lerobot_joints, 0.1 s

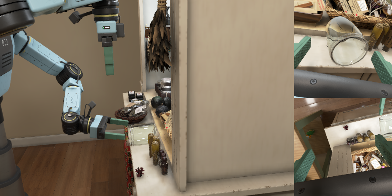R joints 108 42 -92 99 -75 98 -122, 445 -197 338, 0 0 -100, 0 100 0, 110. L joints 48 23 -105 96 -42 -77 -71, 473 36 39, 98 -16 -15, -17 -99 -3, 110. Torso joints 359. Camera 460 -959 485, 11 95 -31, 99 -12 -4
{"right_j1.pos": 108.4, "right_j2.pos": 41.8, "right_j3.pos": -91.9, "right_j4.pos": 99.4, "right_j5.pos": -74.6, "right_j6.pos": 98.0, "right_j7.pos": -121.5, "right_grip.pos": 100, "left_j1.pos": 47.9, "left_j2.pos": 22.7, "left_j3.pos": -105.5, "left_j4.pos": 96.3, "left_j5.pos": -41.6, "left_j6.pos": -76.9, "left_j7.pos": -71.0, "left_grip.pos": 100, "t1.pos": 359.2}

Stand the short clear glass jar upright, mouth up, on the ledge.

{"right_j1.pos": 108.4, "right_j2.pos": 41.9, "right_j3.pos": -91.9, "right_j4.pos": 99.4, "right_j5.pos": -74.6, "right_j6.pos": 98.0, "right_j7.pos": -121.5, "right_grip.pos": 100, "left_j1.pos": 44.2, "left_j2.pos": 13.8, "left_j3.pos": -102.7, "left_j4.pos": 85.6, "left_j5.pos": -43.1, "left_j6.pos": -83.3, "left_j7.pos": -69.7, "left_grip.pos": 95, "t1.pos": 359.3}
